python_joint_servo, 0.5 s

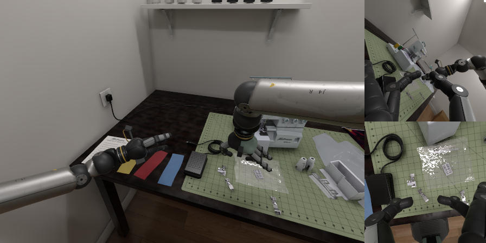R joints 115 6 -118 80 -68 11 -101, 645 -30 130, 29 -5 -96, -8 -100 3, 45, tips 0 -32 129, 23 102 129, 0 31 130, -23 103 129. L joints 25 73 -51 108 21 27 -151, 597 237 199, 64 -75 18, -59 -33 74, 15, tips 0 17 145, 23 -102 129, 0 -16 146, -23 -101 131. Torso joints 600. Camera 139 29 595, 80 26 -55, 31 -95 0
right.servo_j([2.000, 0.102, -2.052, 1.401, -1.180, 0.194, -1.769])
right.gripper.move(0.045)
right.move_thumb(0.000, -0.032, 0.129)
right.move_index(0.023, 0.102, 0.129)
right.move_middle(0.000, 0.031, 0.130)
right.move_ring(-0.023, 0.103, 0.129)
left.servo_j([0.430, 1.280, -0.898, 1.889, 0.360, 0.469, -2.644])
left.gripper.move(0.015)
left.move_thumb(0.000, 0.017, 0.145)
left.move_index(0.023, -0.102, 0.129)
left.move_middle(0.000, -0.016, 0.146)
left.move_ring(-0.023, -0.101, 0.131)
torso.move(0.600)

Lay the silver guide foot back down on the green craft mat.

finish()
